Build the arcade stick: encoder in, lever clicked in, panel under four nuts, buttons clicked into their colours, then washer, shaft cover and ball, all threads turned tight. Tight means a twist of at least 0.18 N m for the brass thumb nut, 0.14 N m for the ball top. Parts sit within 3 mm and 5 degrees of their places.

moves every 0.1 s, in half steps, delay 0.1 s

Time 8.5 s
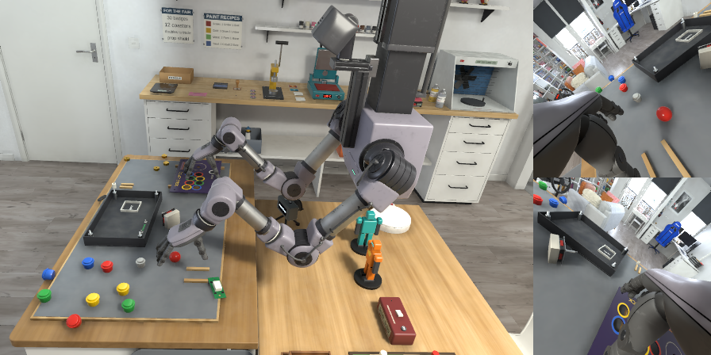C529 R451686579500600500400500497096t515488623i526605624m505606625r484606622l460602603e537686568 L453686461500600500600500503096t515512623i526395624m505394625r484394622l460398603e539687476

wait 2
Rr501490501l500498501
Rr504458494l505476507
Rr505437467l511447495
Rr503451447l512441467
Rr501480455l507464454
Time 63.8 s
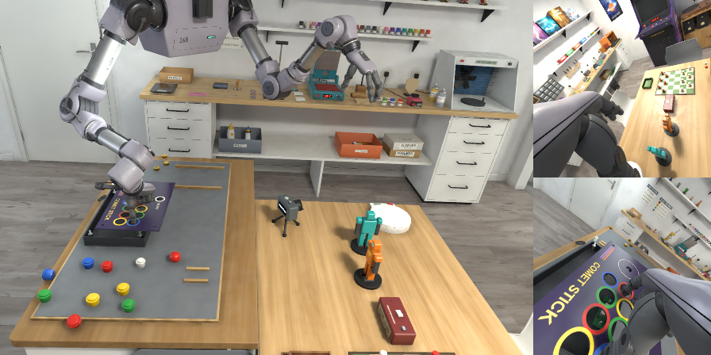C529 R408684507500600501502499600050t515502625i524589626m505545563r488543556l472540551e361612539 L583592564500600500425500567096t515512623i526395624m505394625r484394622l460398603e517601606

hold
hold
R484500511
R466500526
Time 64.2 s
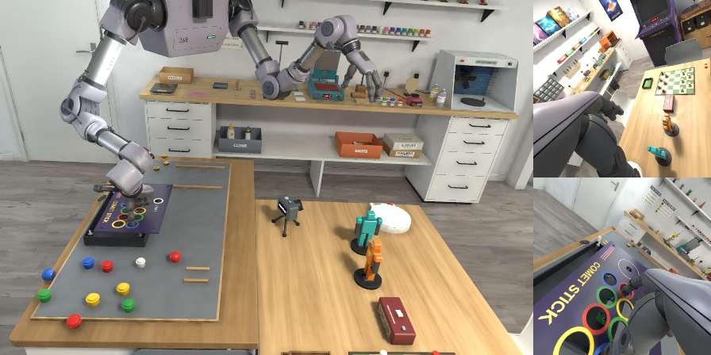C529 R408684506501600500500500600050t515502625i524589626m505545563r488543556l472540551e362612539 L583592564500600500425500567096t515512623i526395624m505394625r484394622l460398603e517601606

R448500542501502498500
R441504550
R445520543501502498500
R463536530
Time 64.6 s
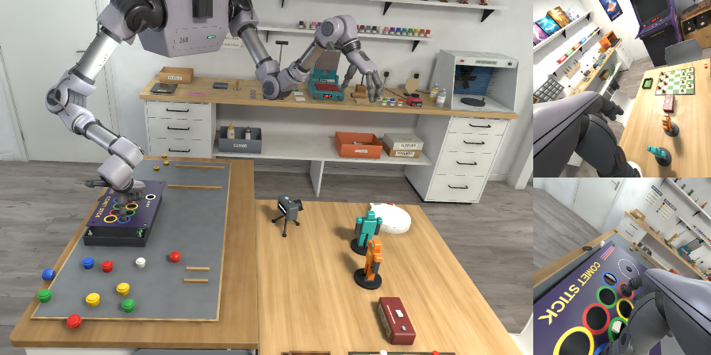C529 R398685514501600500501500600050t515502625i524589626m505545563r488543556l472540551e350605542 L583592564500600500425500567096t515512623i526395624m505394625r484394622l460398603e517601606

R482540515
R496536505t504537497
R503520499
hold
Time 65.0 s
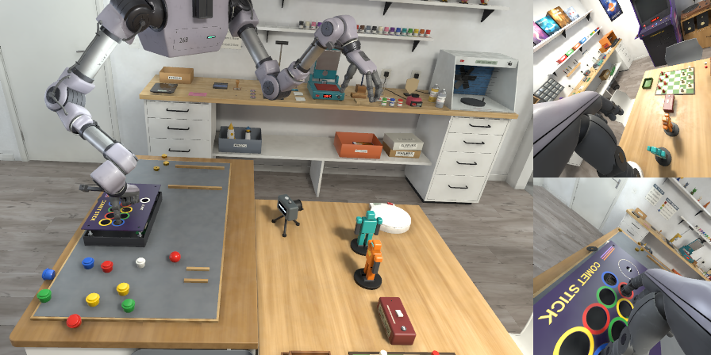C529 R393693518502600500501500600050t515501625i524589626m505545563r488543556l472540551e349606546 L583592564500600500425500567096t515512623i526395624m505394625r484394622l460398603e517601606

hold
hold
hold
hold
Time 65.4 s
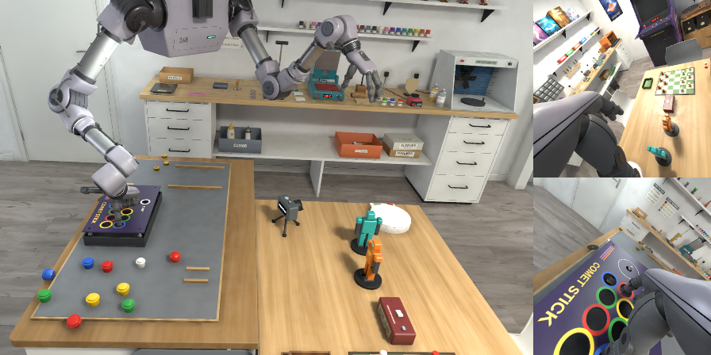C529 R393694518502600500501500600050t514501625i524589626m505545563r488543556l472540551e350607547 L583592564500600500425500567096t515512623i526395624m505394625r484394622l460398603e517601606

R498506499500502500500
R498514499
R499518502499502502500
R502518501
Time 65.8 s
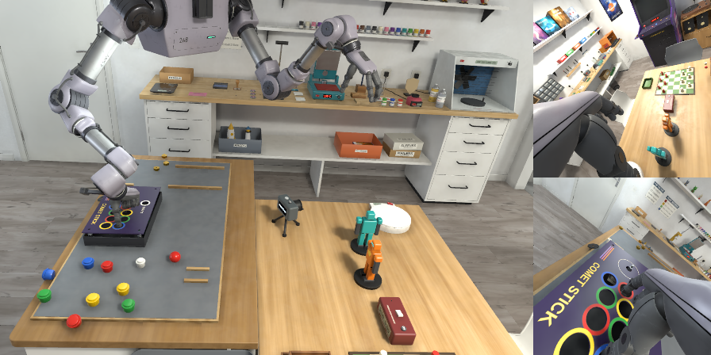C529 R393695518502600499502501600050t514501625i524589626m505545563r488543556l472540551e351608547 L583592564500600500425500567096t515512623i526395624m505394625r484394622l460398603e517601606

R500514500
R498510499
hold
R500500500
